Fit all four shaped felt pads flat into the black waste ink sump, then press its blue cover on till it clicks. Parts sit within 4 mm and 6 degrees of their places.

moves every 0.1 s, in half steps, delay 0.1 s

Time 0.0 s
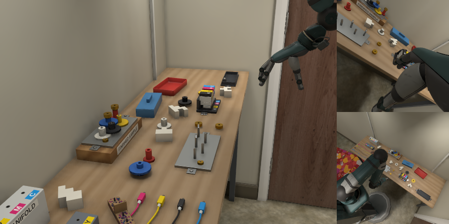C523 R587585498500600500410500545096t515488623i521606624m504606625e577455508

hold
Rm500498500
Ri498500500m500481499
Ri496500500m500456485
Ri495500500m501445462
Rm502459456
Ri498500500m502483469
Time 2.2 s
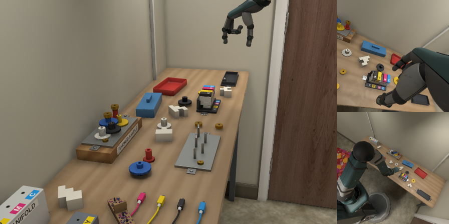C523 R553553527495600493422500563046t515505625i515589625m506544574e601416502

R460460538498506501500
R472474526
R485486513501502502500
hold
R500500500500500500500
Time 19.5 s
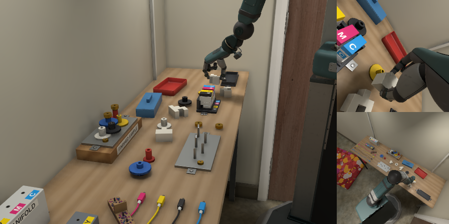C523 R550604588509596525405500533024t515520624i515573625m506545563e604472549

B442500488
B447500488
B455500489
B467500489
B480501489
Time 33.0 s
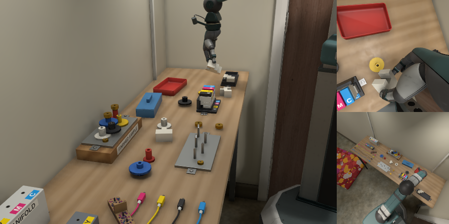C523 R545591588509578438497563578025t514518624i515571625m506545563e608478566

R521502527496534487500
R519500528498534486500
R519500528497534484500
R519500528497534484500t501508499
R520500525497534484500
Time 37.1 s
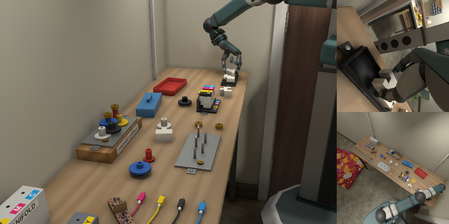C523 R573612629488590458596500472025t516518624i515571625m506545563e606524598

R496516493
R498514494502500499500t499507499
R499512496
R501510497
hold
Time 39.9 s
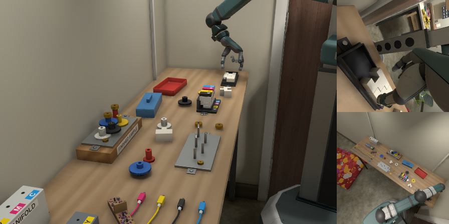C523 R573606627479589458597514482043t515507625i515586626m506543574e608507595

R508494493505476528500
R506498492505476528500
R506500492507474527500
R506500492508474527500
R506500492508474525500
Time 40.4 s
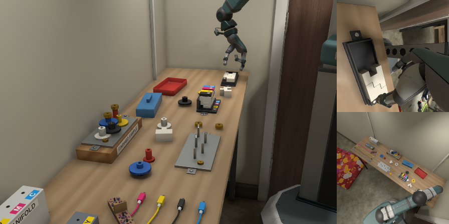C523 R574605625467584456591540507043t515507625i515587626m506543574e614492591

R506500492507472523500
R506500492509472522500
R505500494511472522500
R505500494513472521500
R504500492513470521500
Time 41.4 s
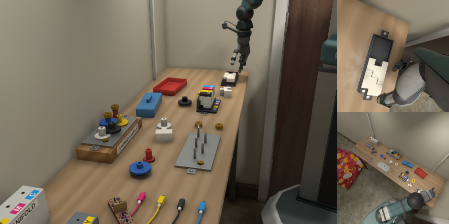C523 R577605621461580454551560562043t515507625i515587626m506543574e623476583

R504500492517470514500
R504500492519470513500
R504498492521470512500
R504498492520470510500
R504498492519470509500
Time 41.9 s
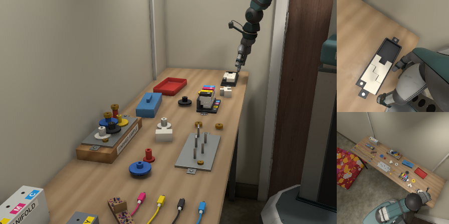C523 R578604619465584458523551583043t515507625i515587626m506543574e625472580

R503500491521470508500
R503500491523472507500
R503498491523472507500
R503498491523472507500
R503500491525472505500
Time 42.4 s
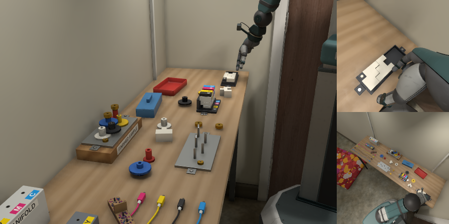C523 R580604617469589468494532594043t515507625i515587626m506543574e627470578

R503500489525472505500
R503500489527472504500
R503502491526474502500
R503504491524476503500
R503506491521480502500
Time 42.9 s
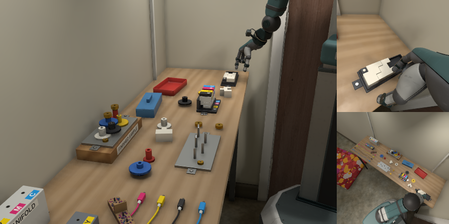C523 R581605615473595483469509595043t515507624i515587626m506543574e626470577

R501510491515486502500
R500512494511492501500
R499506498504496501500
hold
R500500500500500500500
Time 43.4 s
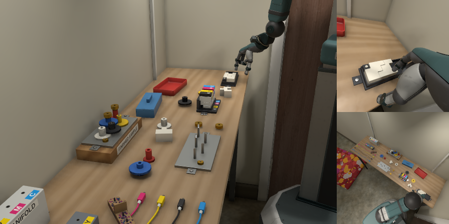C523 R581607614473596489462500592043t515507625i515587626m506543574e624472579

hold
B501500500
B509500501
B524500504
B539500506
B549500508
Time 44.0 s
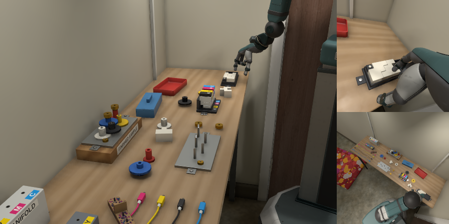C523 R577607608473596488461500592043t515507624i515587626m506543574e619472570

B552501509
B549501509
B541500506
B528500503
B513500501
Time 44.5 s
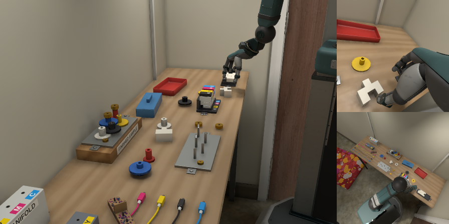C523 R561607584474596488459500591043t515507625i515587626m506543574e605472549

B508500493
B515500480
B528499465
R496500495 B540498451
B548497441
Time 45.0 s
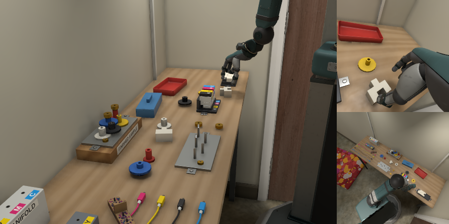C523 R561607582473596490466500594043t515507624i515587626m506543574e601472544

R501500502 B554497435
B558496431
B559496428
B557496431
B553497437
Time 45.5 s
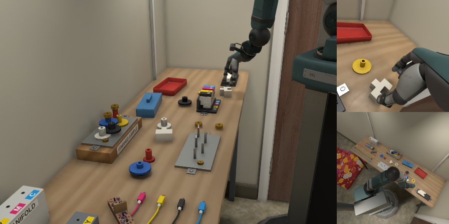C523 R560607580472596497491500600043t515507624i515587626m506543574e590472533

B547497444
B539498454
B528499468
B516499482
R502500499
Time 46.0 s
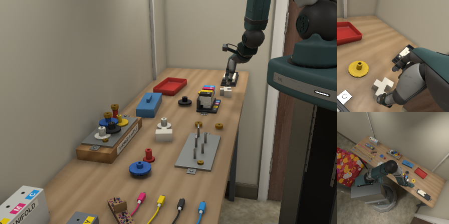C523 R559607579472596502509500600043t515507624i515587626m506543574e581472527

R500500500
hold
hold
hold
hold
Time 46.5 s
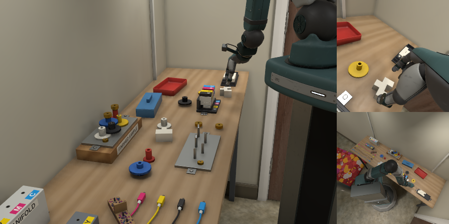C523 R559607579471596502509500600043t515507624i515587626m506543574e581472527

R500514500
R500528500
R498536501501502502500
R500538500
R500530500
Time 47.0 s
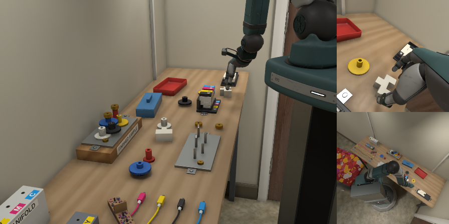C523 R559613579471596503510500600043t515507625i515587626m506543574e580478533

R500518500
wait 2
R500500500
hold
Rt500505500i500495500
Rt500511500i500489500
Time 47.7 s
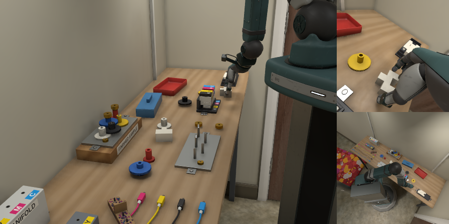C523 R559616579470596503510500599043t515507625i515586626m506543574e579480535

Rt500511500
Rt500510500i500489500
Rt501499500i501497500
Rt501503499i501494499m500500498
R500500500499498498500t501505499i502493499m500500497
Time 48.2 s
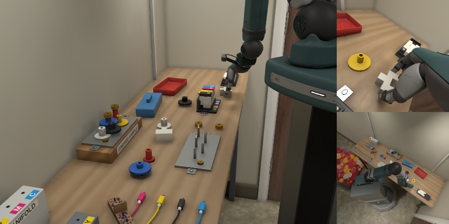C523 R559616579470596503510500600032t515513625i515577626m506543574e579480535

R498500501499488492500t500507499i501494499m500500497
R496500501499478484500t500510499i501492499m500500497
R496500501500474479500m500500497
R496500501502472479500i500492499m500500497
R496500499502470479500m500500497
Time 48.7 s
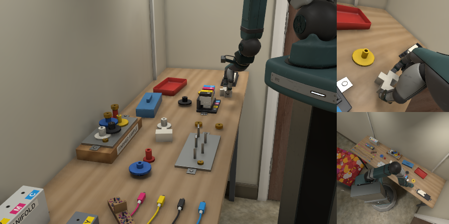C523 R559617579485599499491500600028t515516624i515576625m506544569e578479534

R496500499504470478500
R496500499504470480500i501492499m500500497
R496500499506470479500
R495500497507470481500m500500497
R495500497509470481500
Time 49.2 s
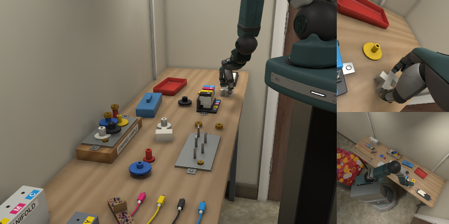C523 R559617579505600502463500593027t515517624i515575625m506544565e577478533

R497502497509470481500
R497502497509470481500m500501499
R497502497511470482500
R496502495514470483500
R498502494515472483500
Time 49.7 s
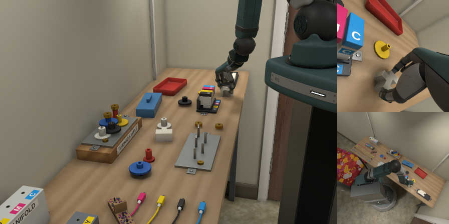C523 R558617579520597516438500578027t515517624i515575625m506545563e575479532

R499502496515472483500
R499502496517472482500
R498502494518474484500
R498504494520474483500
R499504496522474485500
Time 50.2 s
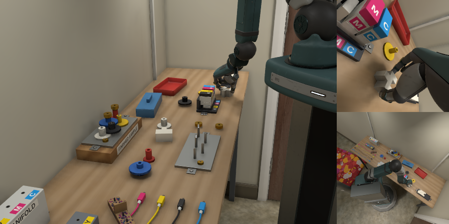C523 R558617578528588538420500559027t515517624i515575625m506545563e573481534

R501504496524476484500
R500504494525478486500
R501504496522482489500
R501502496518486490500
R499490498511492494500
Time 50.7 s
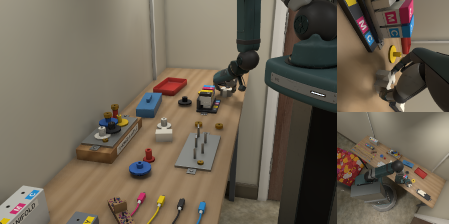C523 R558617578529574561410500543027t515517624i515574625m506545563e570487537

R501472502
R502444514497504503500
R503426529493510504500
R504436551488516508500
R505454570483522512500
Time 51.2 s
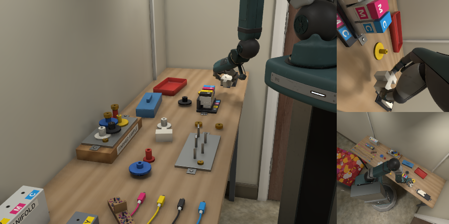C523 R559603584530577556413499549027t515517624i515574625m506545563e575474528

R508476579481524512500
R508490579481524512500
R508502571483522512500
R507508561487520511500
R503512543492514507500
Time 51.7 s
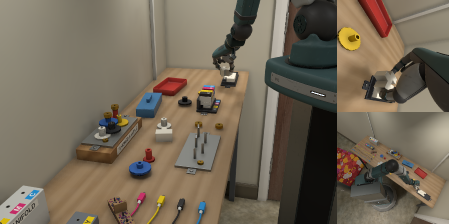C523 R560602603531588535425500566027t515517624i515574625m506545563e580475530

R503514522495508504500
R501508508
R501504502
hold
hold
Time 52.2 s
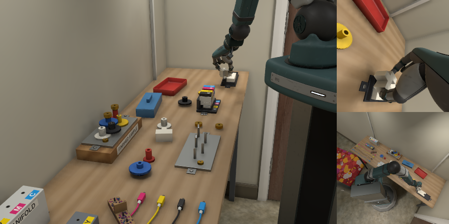C523 R561604606531590532427500569027t515517624i515574625m506545563e580477532

B499500502
B491500510
B477500525
B462499535
R505500503 B452499541
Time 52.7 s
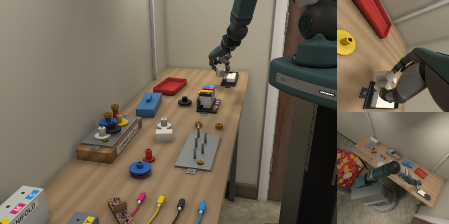C523 R557604606528590535421500562027t515517624i515574625m506545563e583477534

R500500500t501506500i500493499 B446499548
B446499551
B451499548
B462500538
B476501523
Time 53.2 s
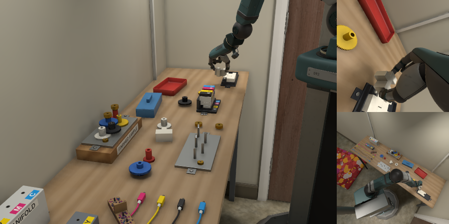C523 R556604609520590539411500545027t516517625i515574625m506545563e595477543

B490501508
R499500498 B492501505
B481501511
R503500503 B466501518
B454500522
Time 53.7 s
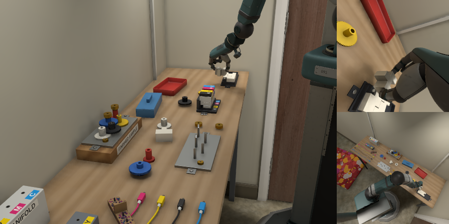C523 R559604613519589541409500542027t516517625i515574625m506545563e600477549

B446500527
R497500499 B442500528
B439500529
B441499530
B446499529
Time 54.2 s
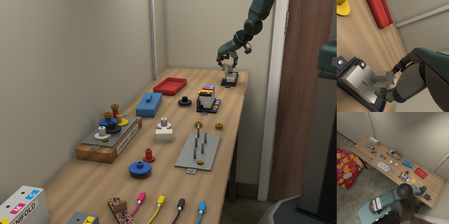C523 R569604628514590542405500532027t516517625i515574625m506545563e616477568

B454500524
B464500517
B478500512
R499498498 B491501506
hold
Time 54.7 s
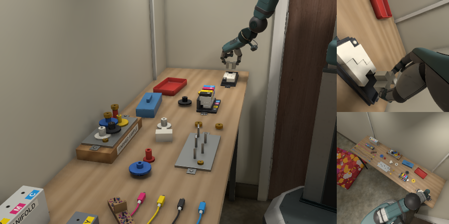C523 R573604636512590543404500526027t516517625i515574625m506545563e624477579

hold
hold
hold
hold
hold
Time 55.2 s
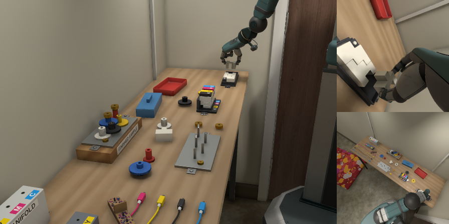C523 R573604635512590543404500526027t516517625i515574625m506545563e624477579

R502504499 B500500500
R504510499501498497500
R502514499
R502514499499498498500
R502516499
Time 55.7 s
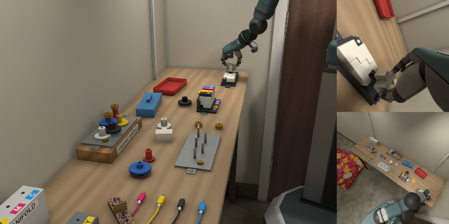C523 R573606635513589543403501525027t516517625i515574625m506545563e623478580

R500518500t499507499i501494499
R500520500
R499522498
R499522496
R498518494
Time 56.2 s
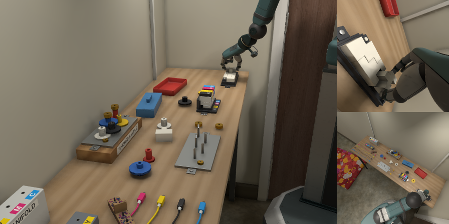C523 R573612635513589543403502525027t514517625i515574625m506545563e621482582

R498516494
R498514494
R499510496
R499508498
hold
